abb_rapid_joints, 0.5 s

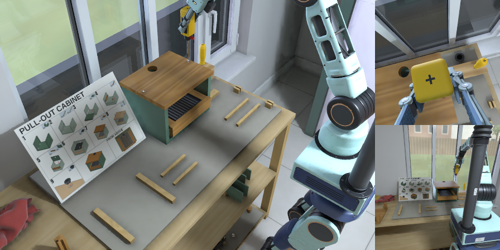R joints 9 31 2 74 3 46 -10, 724 -78 389, 49 -1 -87, 1 -100 1, 41. Torso joints 423. Base. Camera -153 956 1119, 47 -56 -68, -76 -64 0
MoveAbsJ [9.0,30.9,1.9,73.7,3.2,46.3,-9.8], vmax, fine, tool0;
g_MoveTo 41.1;
Set_torso [422.5];
Set_base [0.0,0.0,0.0];

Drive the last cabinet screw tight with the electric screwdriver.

MoveAbsJ [9.0,31.5,1.9,75.1,3.3,44.4,-10.0], vmax, fine, tool0;
g_MoveTo 31.8;
